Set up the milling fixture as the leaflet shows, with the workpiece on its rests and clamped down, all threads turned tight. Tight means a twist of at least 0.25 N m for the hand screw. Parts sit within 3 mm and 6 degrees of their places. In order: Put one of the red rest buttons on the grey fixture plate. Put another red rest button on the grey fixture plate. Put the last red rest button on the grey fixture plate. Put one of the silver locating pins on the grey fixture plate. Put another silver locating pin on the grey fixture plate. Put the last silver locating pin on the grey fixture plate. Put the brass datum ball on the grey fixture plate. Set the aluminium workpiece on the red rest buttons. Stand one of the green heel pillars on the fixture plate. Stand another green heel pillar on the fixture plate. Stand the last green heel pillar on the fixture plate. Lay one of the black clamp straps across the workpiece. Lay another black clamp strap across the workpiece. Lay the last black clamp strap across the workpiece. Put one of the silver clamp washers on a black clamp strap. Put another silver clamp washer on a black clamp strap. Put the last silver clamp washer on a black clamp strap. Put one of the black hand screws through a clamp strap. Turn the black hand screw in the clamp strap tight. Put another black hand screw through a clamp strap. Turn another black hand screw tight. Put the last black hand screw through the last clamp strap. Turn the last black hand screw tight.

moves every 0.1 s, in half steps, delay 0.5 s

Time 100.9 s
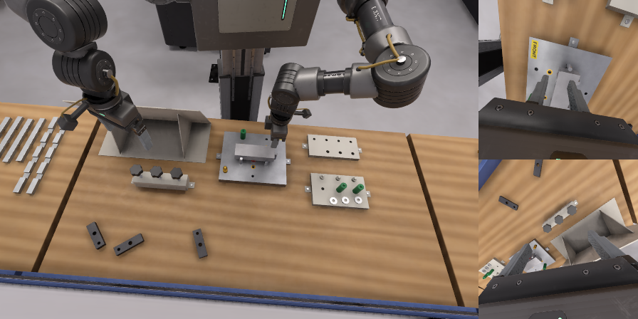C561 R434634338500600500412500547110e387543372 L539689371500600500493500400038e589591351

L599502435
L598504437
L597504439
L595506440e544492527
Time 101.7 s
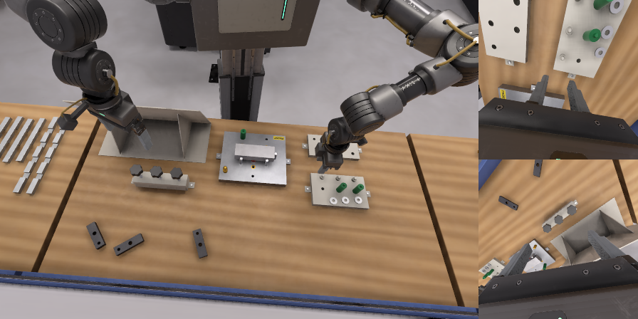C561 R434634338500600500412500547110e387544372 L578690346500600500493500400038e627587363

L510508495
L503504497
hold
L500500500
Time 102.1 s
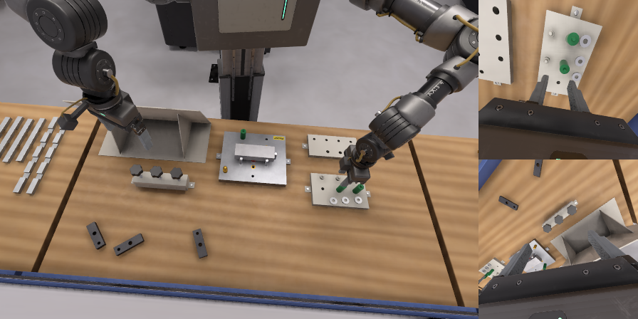C561 R434634338500600500412500547110e387543372 L595692336500600500493500400038e633586368

hold
hold
L500516500
L500532500
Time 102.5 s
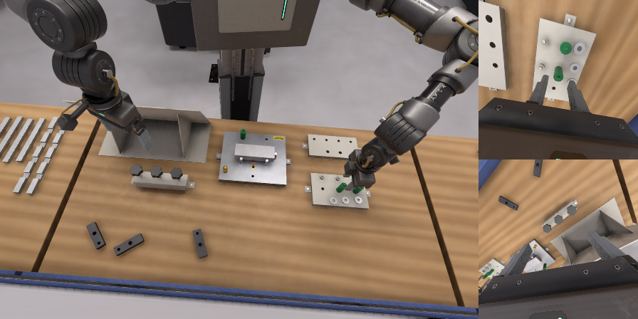C561 R434634338500600500412500547110e387543372 L598694334500600500493500400038e634587368

L499546502
L500546500
L500538500
L500526500
hold
L499504502
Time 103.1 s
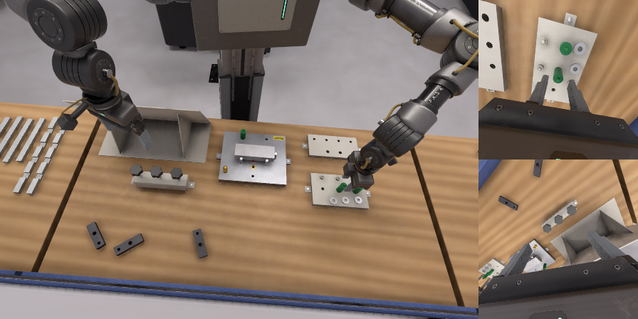C561 R434634338500600500412500547110e387543372 L598697334500600500493500400038e633590368

hold
L500500500500500500462
hold
hold
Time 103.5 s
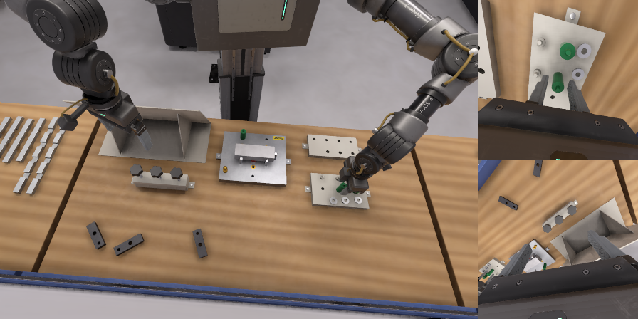C561 R434634338500600500412500547110e387543372 L598704334500600500493500400038e632595367

hold
hold
hold
hold
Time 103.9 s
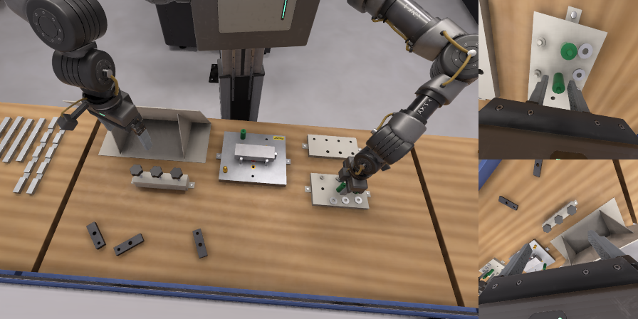C561 R434634338500600500412500547110e387543372 L598705334500600500493500400033e632596367

hold
L500482500
L493462502
L465452505
L433454512
L402464517
L387474518
L380484520
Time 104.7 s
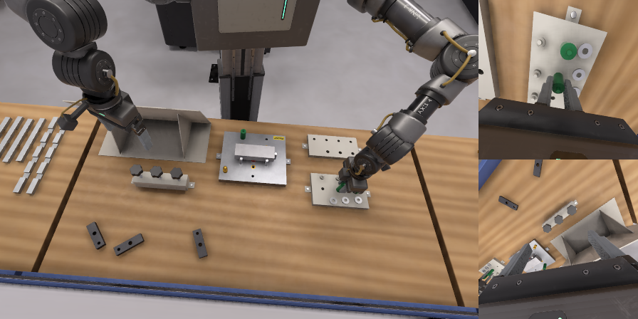C561 R434634338500600500412500547110e387544372 L598705334500600500493500400021e632595367

L382490521
L382492521e413504464
L382492521e406504466
L382490521e400506470
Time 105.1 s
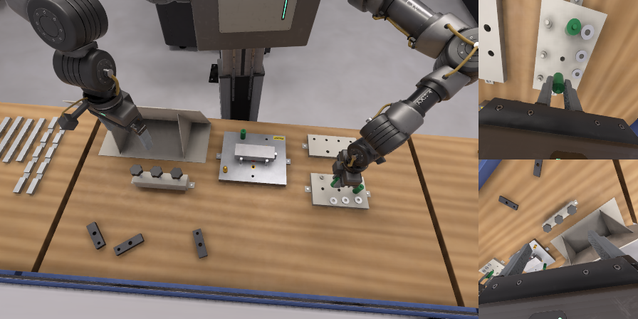C561 R434634338500600500412500547110e387543372 L587695336500600500493500400021e628591364

L379492522e400508477
L378494520e395508481
L384498520e393510487
L393498518e401512494
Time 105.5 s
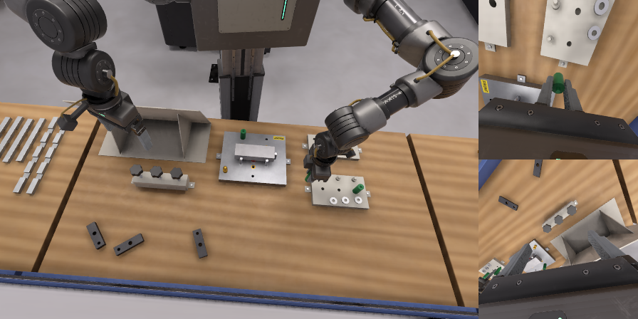C561 R434634338500600500412500547110e387544372 L564693339500600500493500400021e613592357

L406502518e410512499
L435508513e439512501
L462510507499500502500e466508502
L484508503
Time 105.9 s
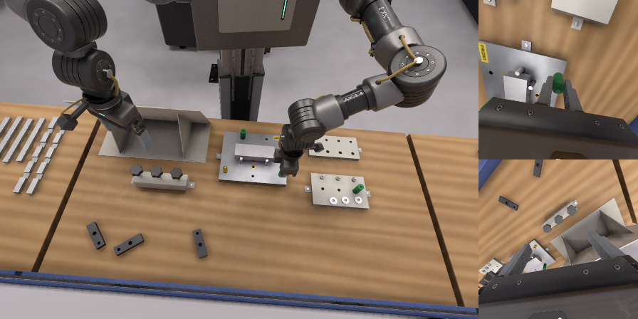C561 R434634338500600500412500547110e387544372 L543692343500600500493500400021e593593351

L493506502
hold
hold
L500498500
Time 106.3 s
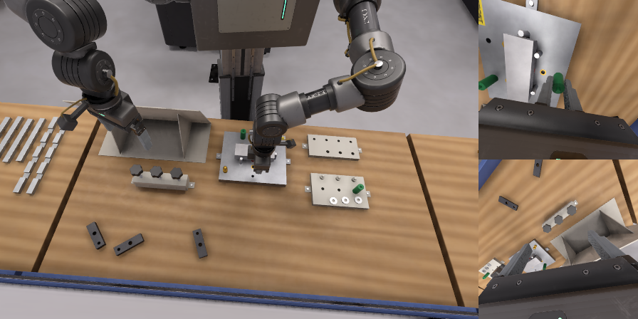C561 R434635338500600500412500547110e387544372 L521692346500600500493500400021e575596350

hold
hold
L500514500
L500530500
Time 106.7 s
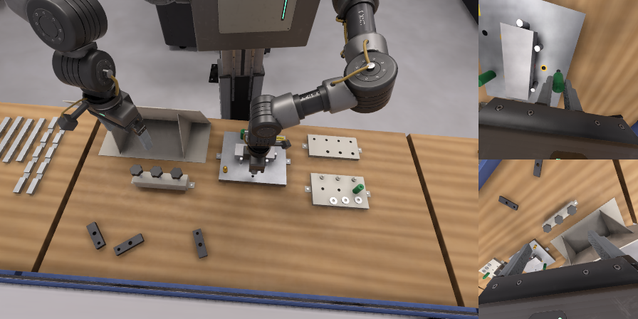C561 R434634338500600500412500547110e387544372 L519694346499600500493500400021e573597351

L500536500
L500528500
L500522500
L500520500
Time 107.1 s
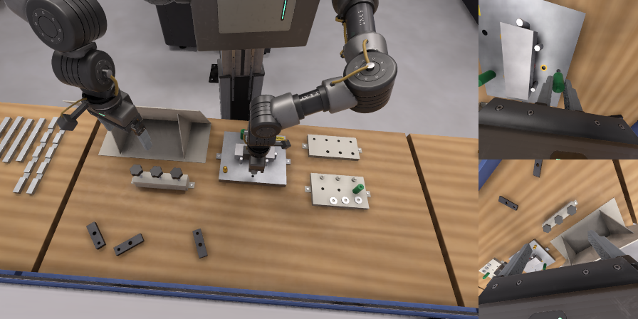C561 R434634338500600500412500547110e387544372 L519694346500600500493500400021e573597351

hold
hold
hold
L502502501500500500513
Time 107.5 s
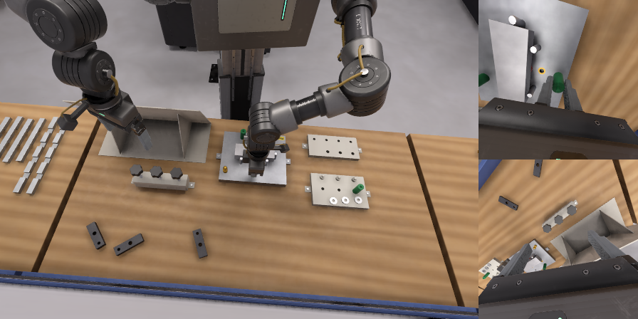C561 R434634338500600500412500547110e387544372 L519700346500600500493500400021e572601351

hold
hold
L500500500
L500496500
L499478502
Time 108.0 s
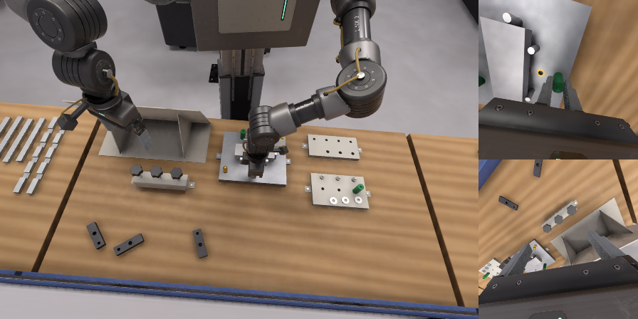C561 R434634338500600500412500547110e387544372 L519702346500600500493500400021e572603352

L502458501500500500504
L509444499
L522446497
L557458491
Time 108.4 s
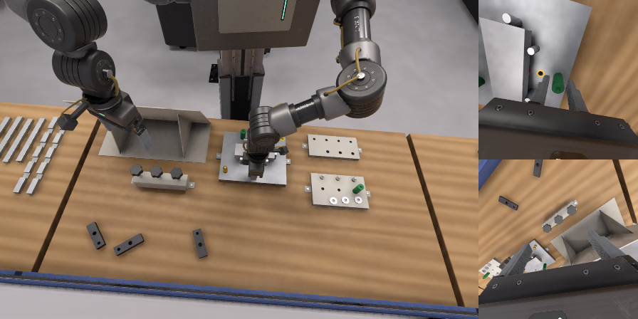C561 R434634338500600500412500547110e387544372 L519702346500600500493500400034e572603352

L588470486e587464498
L613484482
L617492483
L619498483
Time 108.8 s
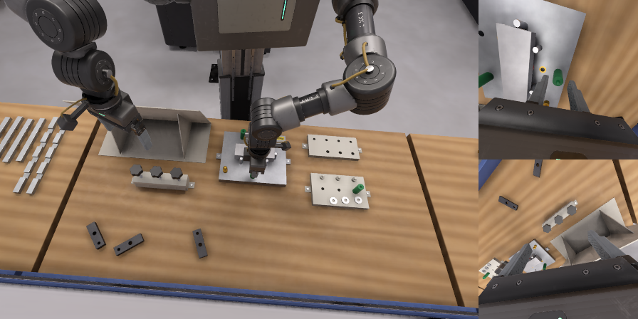C561 R434634338500600500412500547110e387544372 L520694346499600500493500400038e573599351

L616500485
L617502483e596484527
L616502480
L617502481
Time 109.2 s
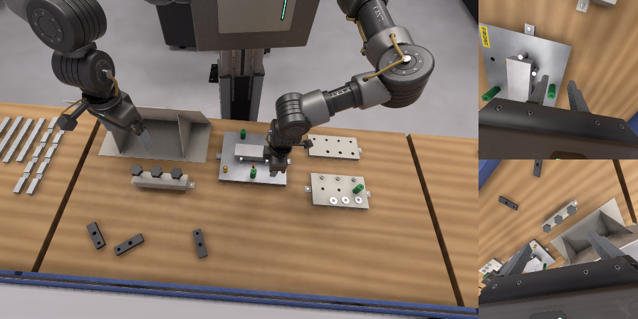C561 R434634338500600500412500547110e387544372 L537689343499600500493500400038e588592351

L619502483
L619502483
L617502481
L617504481
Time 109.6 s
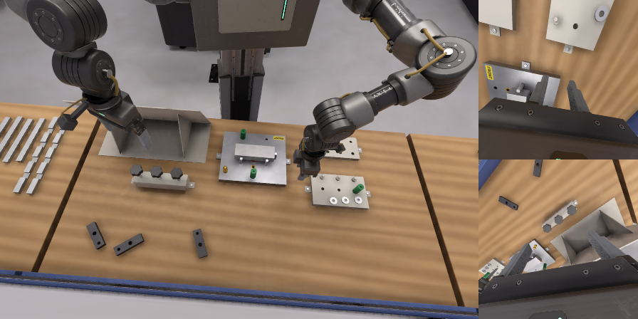C561 R434634338500600500412500547110e387544372 L560689340499600500493500400038e609590355

L615506482e559492540
L608510484e548494534
L593512486e536498526
L564512489
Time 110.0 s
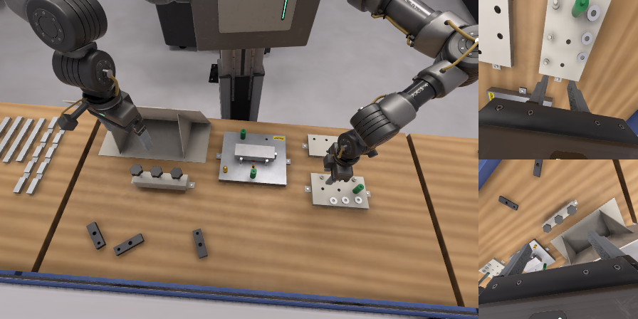C561 R434634338500600500412500547110e387544372 L584690337499600500493500400038e626588363

L537514495
L515512499
L507506498
hold
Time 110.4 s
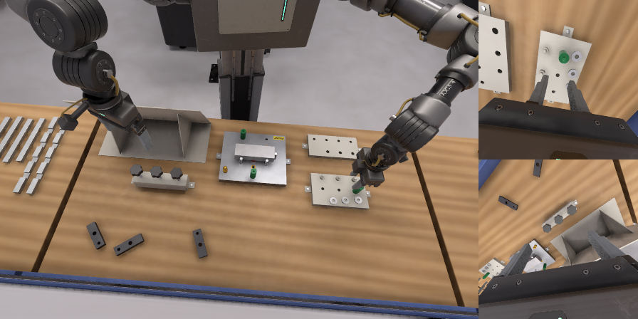C561 R434635338500600500412500547110e387544372 L603691334499600500493500400038e638587371

hold
hold
L500516500
L500532500
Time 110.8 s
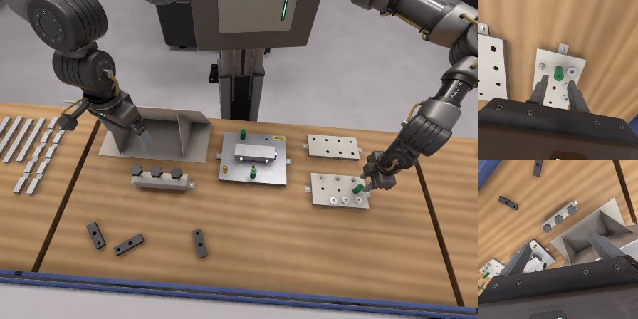C561 R434634338500600500412500547110e387544372 L613694333499600500493500400038e641588374

L499546502
L500546500
L500538500
L500526500
hold
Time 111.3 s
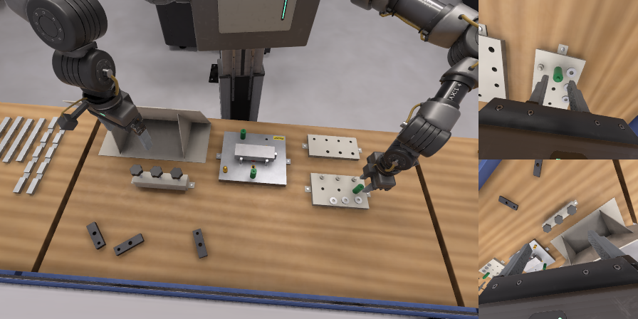C561 R434634338500600500412500547110e387544372 L613696333499600500493500400038e641589374

hold
hold
L500500500500500500462
hold
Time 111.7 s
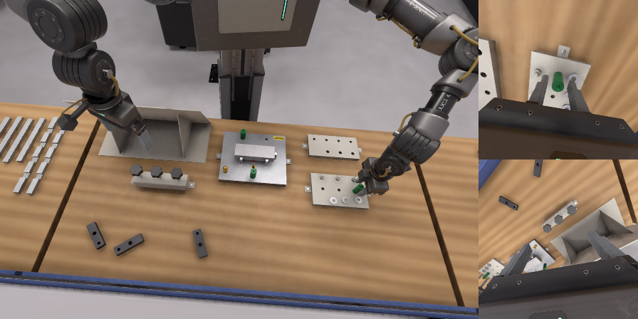C561 R434634338500600500412500547110e387544372 L613704333500600500493500400038e639595373

hold
hold
hold
hold
hold
